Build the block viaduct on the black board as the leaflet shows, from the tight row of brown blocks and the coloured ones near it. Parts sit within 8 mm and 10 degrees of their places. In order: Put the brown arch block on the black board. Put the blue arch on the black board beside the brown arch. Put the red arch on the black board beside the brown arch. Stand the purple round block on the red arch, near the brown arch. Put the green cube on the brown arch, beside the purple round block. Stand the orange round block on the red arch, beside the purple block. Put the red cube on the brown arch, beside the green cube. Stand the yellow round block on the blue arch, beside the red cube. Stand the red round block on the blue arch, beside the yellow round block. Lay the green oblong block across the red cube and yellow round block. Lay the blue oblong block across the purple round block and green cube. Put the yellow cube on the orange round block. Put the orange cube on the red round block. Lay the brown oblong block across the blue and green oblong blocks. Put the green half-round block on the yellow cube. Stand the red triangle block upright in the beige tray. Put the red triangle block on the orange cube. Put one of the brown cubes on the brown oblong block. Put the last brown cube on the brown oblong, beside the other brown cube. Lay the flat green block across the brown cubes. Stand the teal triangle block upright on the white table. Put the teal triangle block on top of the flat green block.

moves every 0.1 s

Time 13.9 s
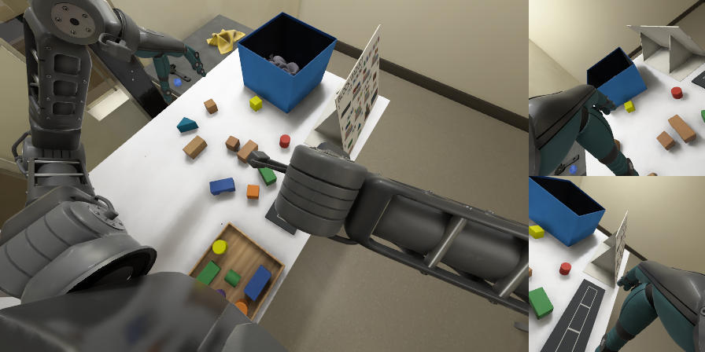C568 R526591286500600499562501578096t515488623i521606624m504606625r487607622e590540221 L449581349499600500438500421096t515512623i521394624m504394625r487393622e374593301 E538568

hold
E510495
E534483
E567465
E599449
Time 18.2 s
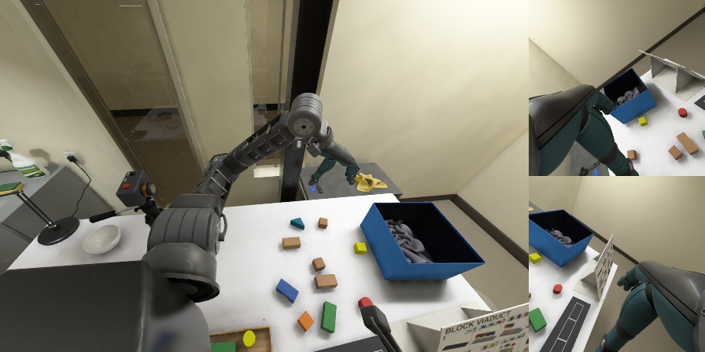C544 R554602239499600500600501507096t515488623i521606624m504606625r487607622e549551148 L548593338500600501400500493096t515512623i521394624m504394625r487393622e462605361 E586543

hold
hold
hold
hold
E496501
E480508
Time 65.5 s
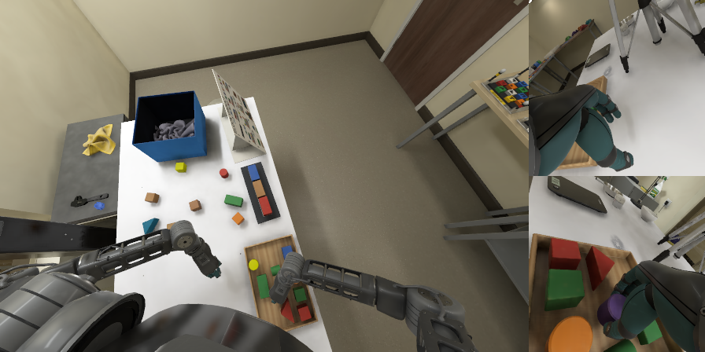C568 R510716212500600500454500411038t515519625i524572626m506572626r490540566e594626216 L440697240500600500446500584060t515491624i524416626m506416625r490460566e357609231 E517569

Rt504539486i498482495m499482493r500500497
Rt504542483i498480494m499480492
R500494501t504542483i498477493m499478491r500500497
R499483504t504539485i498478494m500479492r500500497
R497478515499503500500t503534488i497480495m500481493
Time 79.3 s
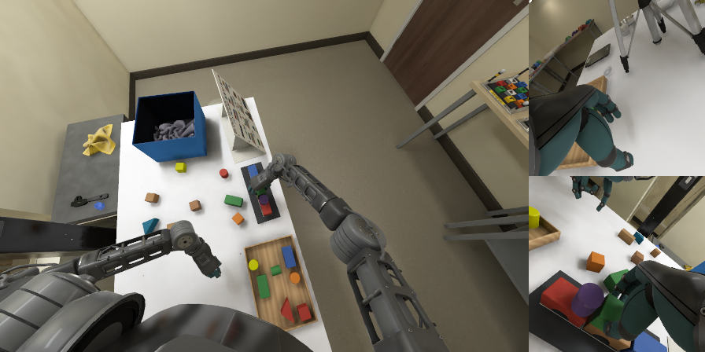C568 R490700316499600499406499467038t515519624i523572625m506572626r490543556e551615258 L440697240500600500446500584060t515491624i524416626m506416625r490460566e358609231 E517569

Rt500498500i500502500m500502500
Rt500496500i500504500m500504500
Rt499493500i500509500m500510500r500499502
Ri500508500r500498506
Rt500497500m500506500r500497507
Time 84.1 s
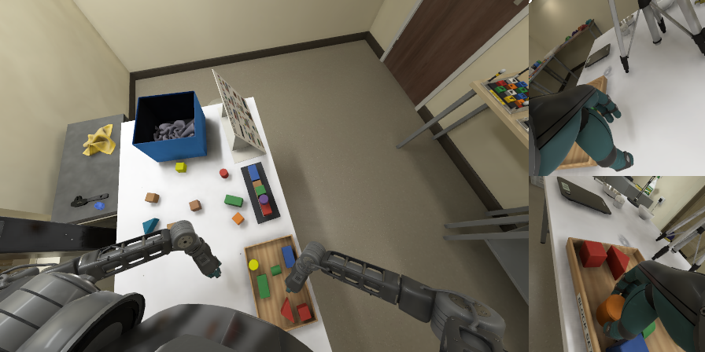C568 R526715221500600499448499415039t515519625i524573626m506573626r490540566e603617214 L440697240500600500446500584060t515491624i524416626m506416625r490460566e358609231 E517569

Rt502526493i499489497m500489495r500500497
Rt504540484i498481494m500481492
R500498500t504541483i498479494m500479492r500500497
R500489500t504541483i497477494m499478492r500500497e505494503
R500478502
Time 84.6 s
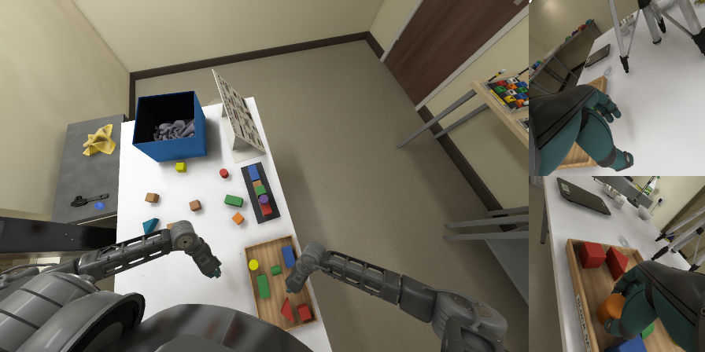C568 R526713221500600499448499415035t515523624i524573625m506573625r490540562e604616215 L439697240500600500446500584060t515491624i524416626m506416625r490460566e358609231 E517569

R496470511500503500500t504539484i497478494m499479492r500501497
R491468521500506500500t503534488i498482495m501483494r500501497
R486476535500509500500t502528491i499485496m501486495
R482485545499513500500t502524493i499488497m501488496r500501497
R479489549499514500500t501520495i499489498m500489497
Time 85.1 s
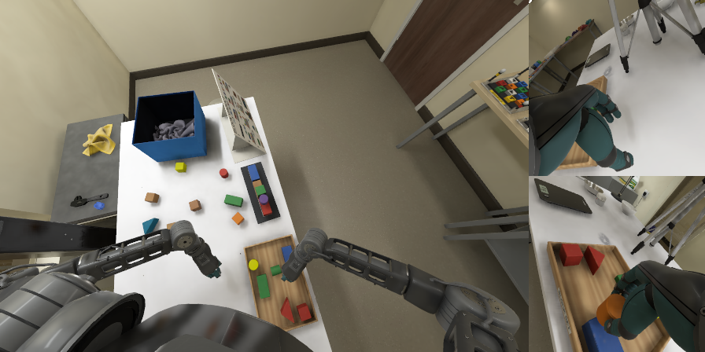C568 R521699235500600499437499423035t515522624i524573625m506572625r490541558e604613220 L440697240500600500446500584060t515491624i524416626m506416625r490460566e357609231 E517569

R479489550500514500500t501518496i498490498m500490498
R480490550501514500500t501518496i498491498r500501499
R480490550500515500500t501520495i498490498m500490497
R480489550500515500500t502524493i499489497m500489496
R480489550501514500500t502527492i499487497m500487495
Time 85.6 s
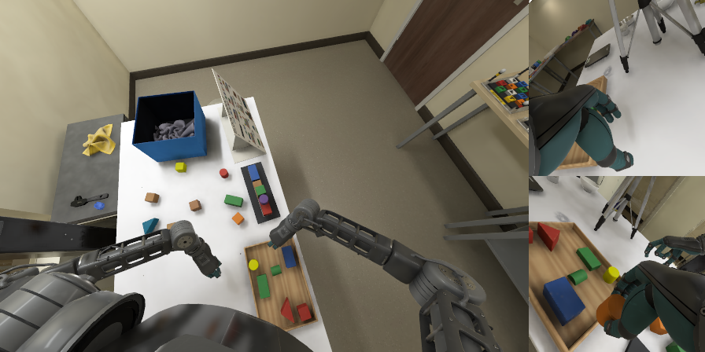C568 R510693263500600498418499443036t515521624i524572625m506572625r490543556e595616232 L440697240500600500446500584060t515491624i524416626m506416625r490460566e357609231 E517569

R480490549501514500500t502530491i498485497m499485495
R480490548500514500500t503533489i498484496m499484494
R481491544500514500500
R484493538501514500500t503531490i498485496m500485495
R488498529501509500500t503529490i498486496m500486495
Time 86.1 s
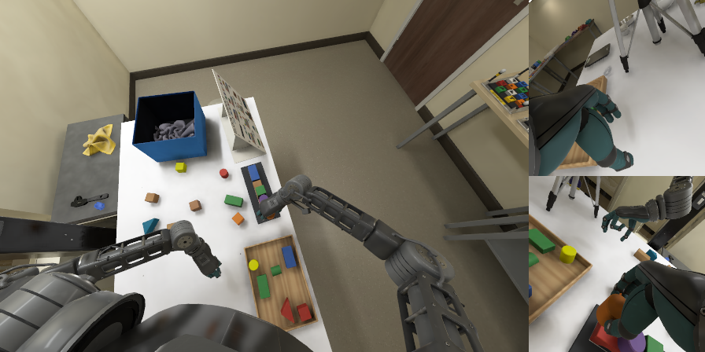C568 R500689288500600498406499466035t515522624i524572625m506572625r490543556e584616243 L440697240500600500446499584060t515491624i524416626m506416625r490460566e358609231 E517569

R493502520t502528492i498487497m500487496
R496502510t502526492
Rt502525493i498488497m500488496
R500501500500501500500t502524493
Rt502523494i498489498m500489497
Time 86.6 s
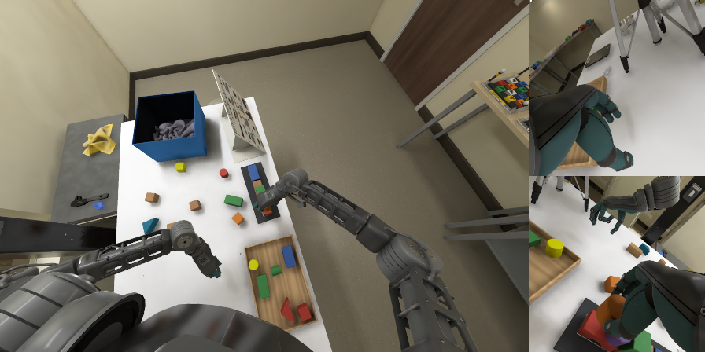C568 R498689294500600498405500469035t515522624i524572625m506572625r490543556e580616246 L440697240500600500446500584060t515491624i524416626m506416625r490460566e357609231 E517569

R500500500
R501501499
R501508499i499488497
R501516499
R500521499
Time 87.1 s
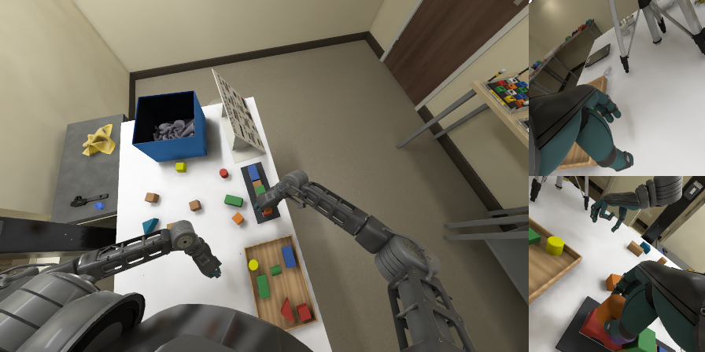C568 R498693294500600498405500470036t515522624i524572625m506572625r490543556e579618245 L440697240500600500446500584060t515491624i524416626m506416625r490460566e357609231 E517569

R500522500t502525493i498488497m500488496
R499517500
R499511501t502526493i498487497m500487496
R499508502t502527492
R500507502i499486497
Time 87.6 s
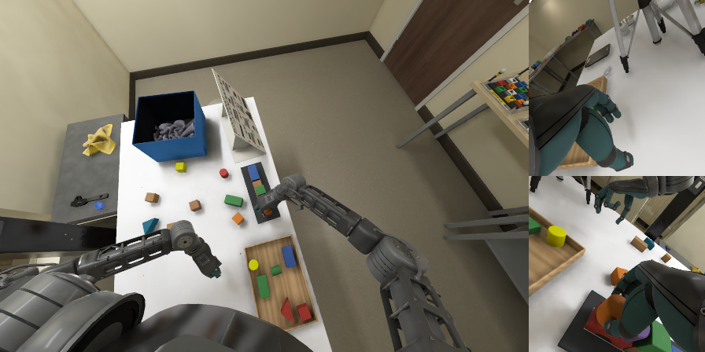C568 R498701294500600498405500470035t515522624i523572625m505572625r490543556e575620245 L440697240500600500446500584060t515491624i524416626m506416625r490460566e357609231 E517569

R500504501
hold
hold
Rt501520495i498490498m500490497
Rt500507499i499497499m500497499
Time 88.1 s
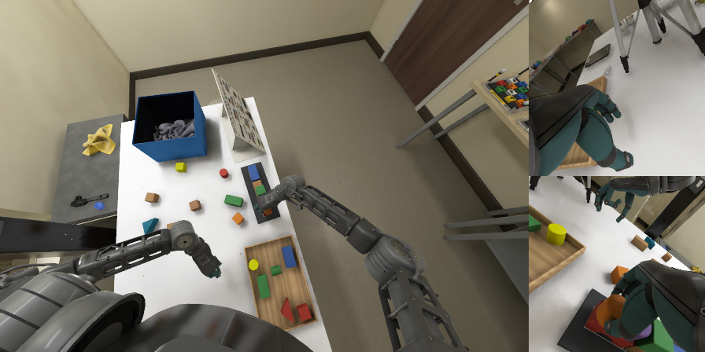C568 R498702294500600498405500470036t515521624i524572625m505572625r490543556e575621245 L440697240500600500446500584060t515491624i524416626m506416625r490460566e357609231 E517569

Rt500499500i500501500m500501500
Rt500497500i500503500m500503500
Rt500495500i500505500m500505500
Rt500492500i500508500m500508500r500498504
Rt500494500i500505500m501506500r500497506
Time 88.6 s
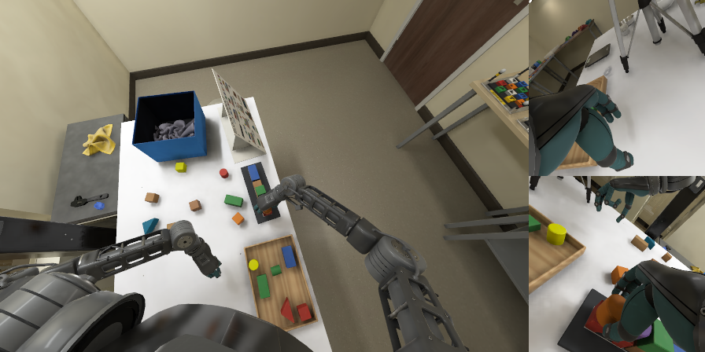C568 R498702294500600498405500470050t515514624i524580625m505579626r490541558e575621245 L440697240500600500446500584060t515491624i524416626m506416625r490460566e357609231 E517569

Rt500497500m501503500r500497507
R500499500r500499506
R500490500
R501480498r500501503
R505474487501500500500
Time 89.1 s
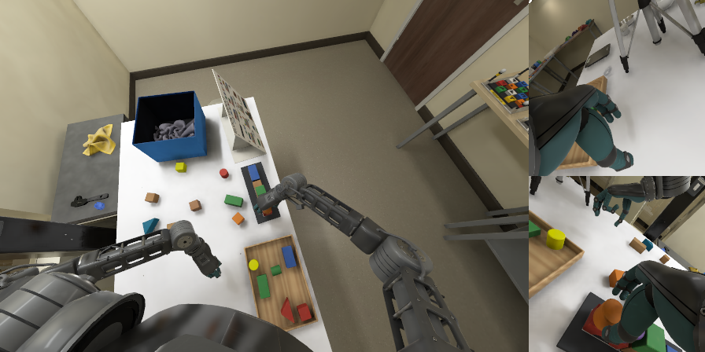C568 R498697293500600499405500470053t515513624i524581625m506581626r490540565e577619245 L440697241500600500446500584060t515491624i524416626m506416625r490460566e357609231 E517569

R510474474502500501500
R515486461502500501500
R517499454502500501500e534495471
R517505451502500501500
R518506451502500501500
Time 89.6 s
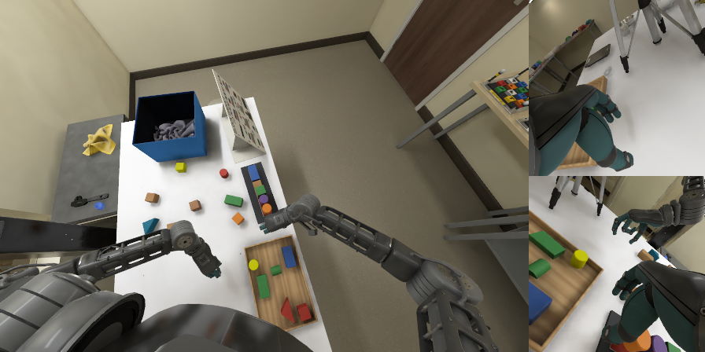C568 R506693270498600503405500470053t515513624i524581625m506581626r490540566e595616231 L440697240500600500446500584060t515491624i524416626m506416625r490460566e358609231 E517569

R518507451503500501500 L500500500
R518507451503500501500
R518506451502500501500
R518506451502500500500
R518506451502500500500
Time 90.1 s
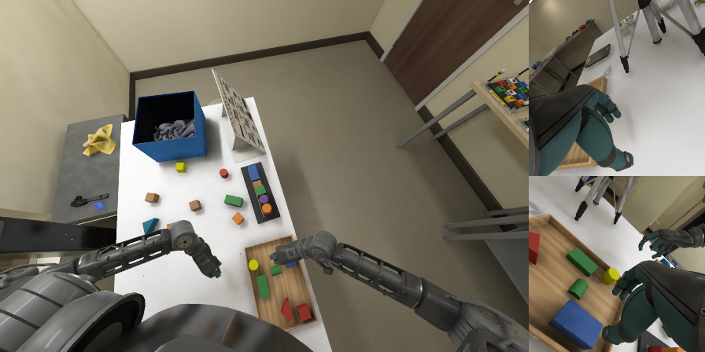C568 R515696243497600509405500470053t515513624i524581625m506581626r490540566e608612210 L440697240500600500446500584060t515491624i524416626m506416625r490460566e357609231 E517569

R518506450502500501500e518483465
R518506451503500501500
R518506451503500501500
R518506450502500501500
R518506451502500501500
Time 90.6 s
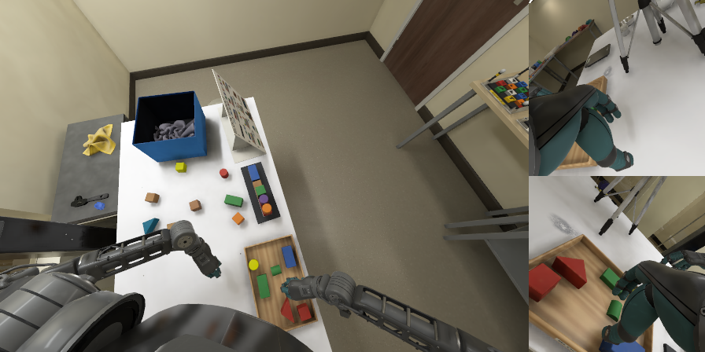C568 R525699216495599514404499471053t515513624i524581625m506581626r490540566e616602190 L439697240500600500446500584060t515491624i524416626m506416625r490460566e358609231 E517569

R518506452503500501500
R518506451503500501500
R517506454502500501500
R514507460502499501500
R510509473
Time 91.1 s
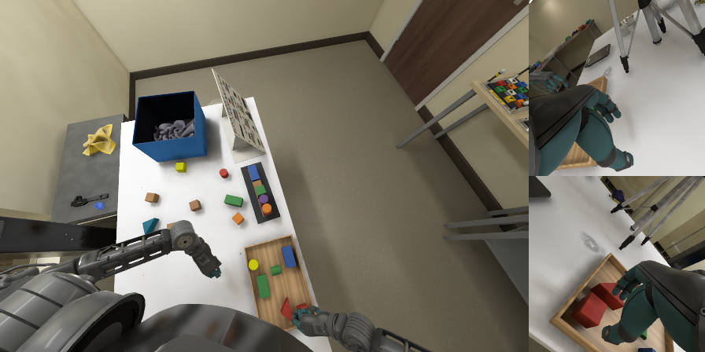C568 R533701194493598518404499471053t515513624i524581625m506581626r490540566e619591177 L440697240500600500446500584060t515491624i524416626m506416625r490460566e357609231 E517569

R505511484
R502508494
hold
hold
hold
R500508500500502499500e499506504
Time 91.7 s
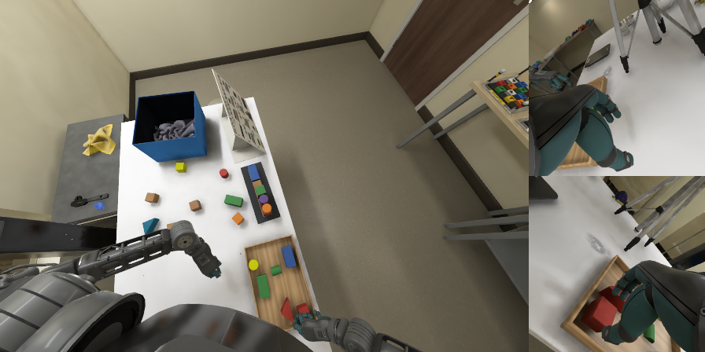C568 R534705190494598518404499471053t515513624i524581625m506581626r490540566e619592176 L440697240500600500446500584060t515491624i524416626m506416625r490460566e358609231 E517569

R499516500
R499519501501502500500
R499517500500502500500
R500510499
R500503500
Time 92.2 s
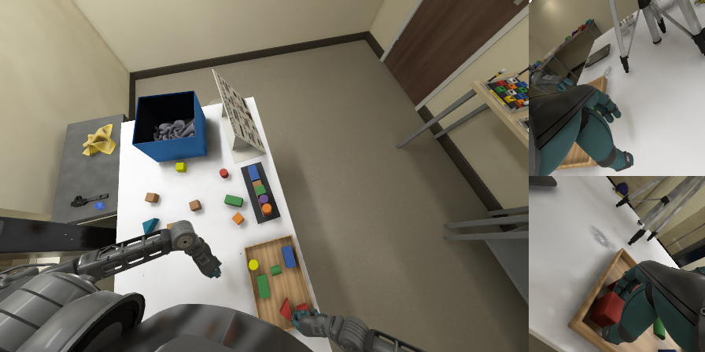C568 R534712190495598519404500474052t515513624i524581625m506581625r490540566e617597178 L439697240500600500446500584060t515491624i524416626m506416625r490460566e357609231 E517569

hold
hold
Rt500505500i500490500m500495500
hold
Ri500495500m500495500
Rt500504500i500497500m500495500
